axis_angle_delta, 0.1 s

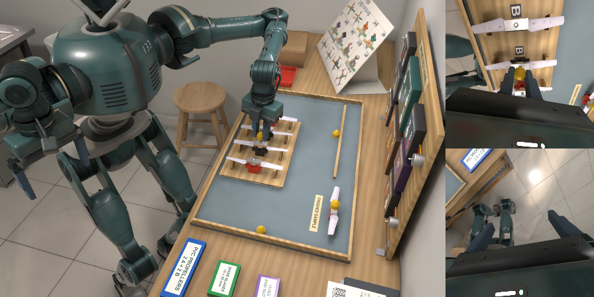R 281 -302 1059, 0 0 -100, 4 -100 0, 110. L 351 254 870, -1 0 -100, 99 13 -1, 22. Base. Camera 910 -468 1589, -54 54 -65, 73 69 -3

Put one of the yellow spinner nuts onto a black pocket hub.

right position: 0.0 0.0 0.0
left position: 0.0 0.0 0.0; rotation: -0.65 -0.03 -0.76 0.1; gripper: 0.0
base: 0.0 0.0 0.0
